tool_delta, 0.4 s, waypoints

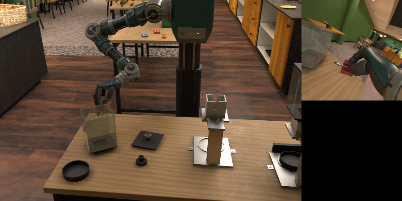R -247 643 1257, -34 83 -43, -82 -49 -29, 0, tips 14 40 124, 23 53 125, 6 54 125, -10 43 56, -22 42 50. Base. Camera 749, -1 45 89, 100 2 0

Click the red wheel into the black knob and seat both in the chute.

R607441484518485451500t502516494i498491496m499493497r500500500l500500500 B500500500
